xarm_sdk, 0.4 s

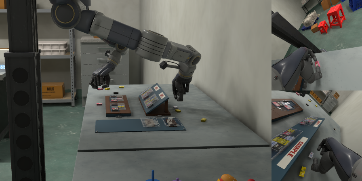R 513 61 32, 0 -1 -100, -8 100 -1, 17, tips 17 25 106, 17 69 108, 7 44 74, -10 40 66, -21 39 60. L 178 364 30, -2 1 -100, 88 47 -1, 10, tips 18 -28 107, 18 -64 109, 7 -44 69, -9 -40 61, -21 -40 55. Base. Camera 191 -1601 407, 8 98 -19, 100 -8 0
right.set_servo_cartesian([512.9, 60.5, 32.1, -179.7, -0.1, -175.7])
right.set_gripper_position(148)
right.move_thumb(17.1, 24.9, 106.2)
right.move_index(17.0, 69.1, 107.8)
right.move_middle(6.6, 44.0, 73.9)
right.move_ring(-9.6, 40.1, 66.1)
right.move_little(-21.2, 38.8, 59.6)
left.set_servo_cartesian([178.4, 363.9, 30.2, -179.2, -1.3, 117.9])
left.set_gripper_position(92)
left.move_thumb(17.8, -28.3, 106.9)
left.move_index(18.0, -63.8, 108.5)
left.move_middle(6.6, -43.7, 68.5)
left.move_ring(-9.5, -40.0, 60.7)
left.move_little(-20.7, -39.9, 54.7)
base.move(0.0, 0.0, 0.0)

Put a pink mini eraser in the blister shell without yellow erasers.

right.set_servo_cartesian([513.5, 60.3, 32.1, -179.9, -0.2, -176.0])
right.set_gripper_position(147)
right.move_middle(6.6, 43.7, 73.3)
right.move_ring(-9.7, 40.1, 66.1)
right.move_little(-21.0, 38.7, 59.7)
left.set_servo_cartesian([206.4, 286.8, 46.6, -175.7, -3.4, 104.4])
left.set_gripper_position(0)
left.move_thumb(18.0, -32.0, 105.3)
left.move_index(18.7, -59.2, 106.7)
left.move_middle(6.6, -44.3, 65.0)
left.move_ring(-10.0, -40.4, 58.7)
left.move_little(-20.9, -40.6, 52.9)
base.move(0.1, 0.0, 0.0)
